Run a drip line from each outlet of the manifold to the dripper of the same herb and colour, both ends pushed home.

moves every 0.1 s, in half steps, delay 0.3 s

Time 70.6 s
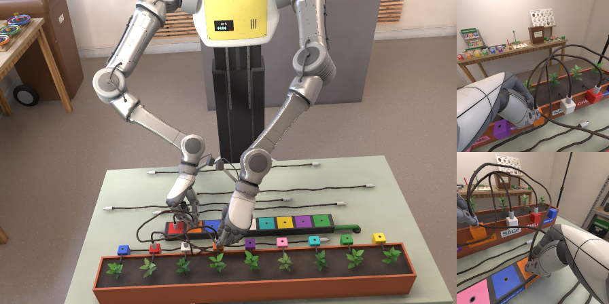C540 R459732446530587461424497435000t516538636i517560637m507548567r489546560e396658529 L482714416454589497499503600000t517461633i518438634m507452567r489453560e555638509

Rt505539482 Lt500500499i500500499
Rt505539482 Li500499500
Rt505539482 Lt500502500i500497501
Rt505539482 Li500497500
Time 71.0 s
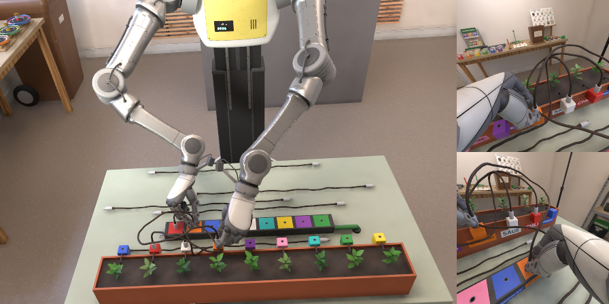C540 R459732446530587461424497435000t516538636i517560637m507548567r489546560e396658529 L482715416454589497499502600003t516464634i518437634m507452568r489453560e555638509

Rt505539482 L500496503t500502500
Rt505539482 L501488501t499503500i499498500m500501505r500502504
Rt505539482 L503482500t500501501i499499502m500501513r500504511
Rt505539482 L503480500t500494499i499502500m500501511e498478493
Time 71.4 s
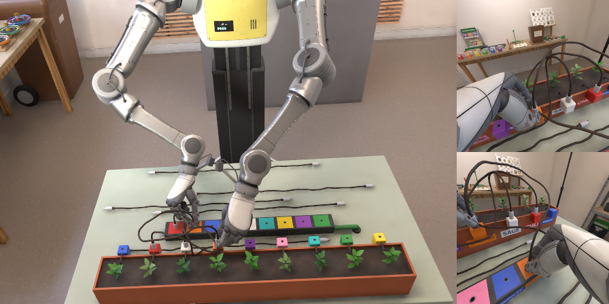C540 R459732446530587461424497435000t516538636i517560637m507548567r489546560e396658529 L482715416454589497499502600006t516465634i518434634m507452568r489453560e555638509

Rt505539482 L501482501t500500501i499498500e497480494
Rt505539482 Li499500500
Rt505539482
Rt505539482 L502500504m500500501
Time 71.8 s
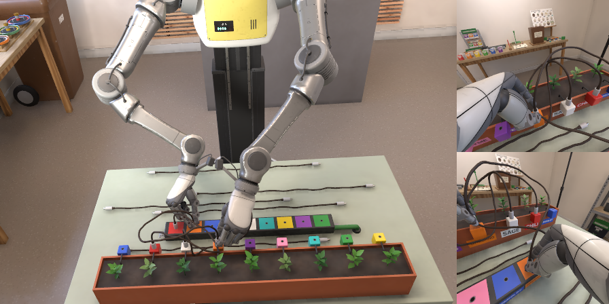C540 R459732446530587461424497435000t516538636i517560637m507548567r489546560e396658529 L482711415454589497499503600005t516464634i517433635m507453579r489457571e556635508

Rt505539482
Rt505539482
Rt505539482
Rt505539482
Rt505539482
Rt505539482 L502500504
Rt505539482
Rt505539482
Rt505539482
Rt505539482 L503498503
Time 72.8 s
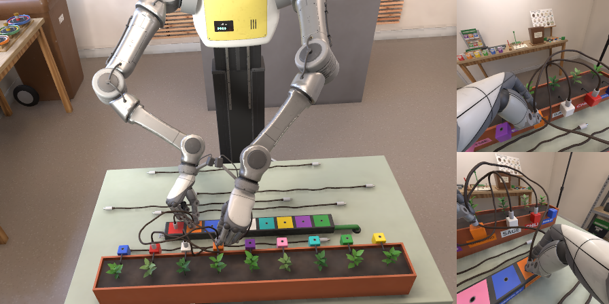C540 R459732446530587461424497435000t516538636i517560637m507548567r489546560e396658529 L482711415454589497499503600008t516467635i516433635m507453580r489457571e556634508

Rt505539482 L504496504
Rt505539482 L507492507
Rt505539482
Rt505539482
Rt505539482
Rt505539482 Lt501495500i501503500
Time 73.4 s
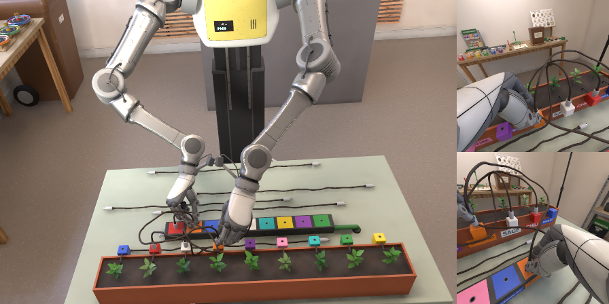C540 R459732446530587461424497435000t516538636i517560637m507548567r489546560e396658529 L483710416454589497499503600008t516467635i516433635m507453580r489457571e558634507

Rt505539482 Lt501493500i501505500
Rt505539482
Rt505539482 Lt501494500i500505500
Rt505539482 Lt501495500i500505500
